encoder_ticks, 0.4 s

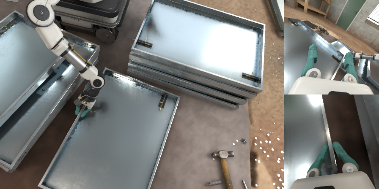R joints 108 102 48 85 31 -68 107, 161 -640 33, -30 -63 -72, -95 16 25, 8. L joints -54 46 -37 130 -37 -94 -143, 418 -82 346, 40 -91 -7, -89 -41 20, 72. Torso joints 14. Camera 417 -914 941, 1 44 -90, 97 20 10
3272,3205,2589,3019,2401,1277,3269,8,1434,2576,1632,3528,1627,976,424,72,14

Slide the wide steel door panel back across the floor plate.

3267,3206,2592,3011,2405,1280,3263,0,1435,2576,1632,3528,1627,975,424,72,14
